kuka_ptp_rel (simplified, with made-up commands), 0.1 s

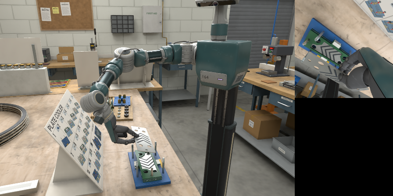R joints 88 29 -112 62 129 -89 60, 514 -86 126, -81 50 -31, 24 -21 -95, 0, tips 15 42 124, 23 54 125, 7 54 125, -10 42 56, -22 42 51. Torso joints 814. Base. Camera 1009 478 545, -67 -67 -32, -71 71 0

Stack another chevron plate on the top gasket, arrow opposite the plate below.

PTP_REL {A1 -0.95, A2 -2.80, A3 -1.14, A4 -4.15, A5 2.24, A6 -0.63, A7 -1.79}
